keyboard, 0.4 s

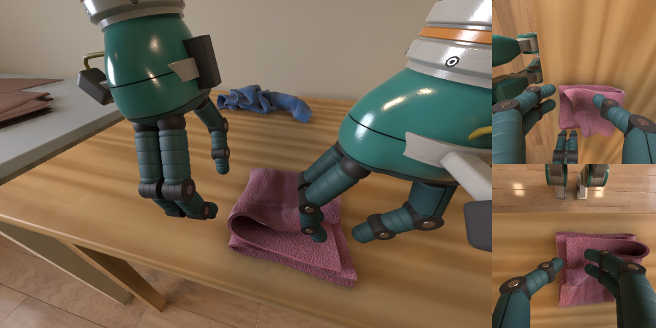R 101 167 101, -8 100 3, -98 -9 20, 28, tips 0 -23 145, 12 22 147, -12 22 146. L -41 143 143, 19 98 -6, 25 1 97, 51, tips 0 35 146, 12 -33 147, -12 -33 146. Base. Head 14 39. Camera 230, 0 63 78, 100 0 0

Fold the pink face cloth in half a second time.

R> f2 s1 e3
